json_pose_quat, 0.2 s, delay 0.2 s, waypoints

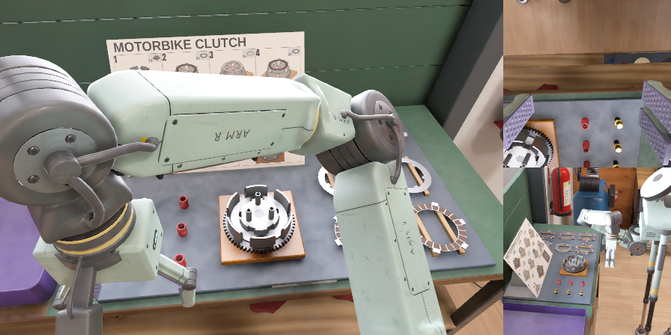R 389 290 218, 0 1 -100, 3 100 1, 97. Camera 225 178 590, 69 -7 -72, -9 -100 0
{"arm": {"position": [0.389, 0.290, 0.218], "rotation": [0.000, 0.017, 1.000, 0.003], "gripper": 0.097}}

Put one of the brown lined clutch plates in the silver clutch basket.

{"arm": {"position": [0.463, 0.160, 0.184], "rotation": [0.001, 0.051, 0.999, -0.001], "gripper": 0.022}}
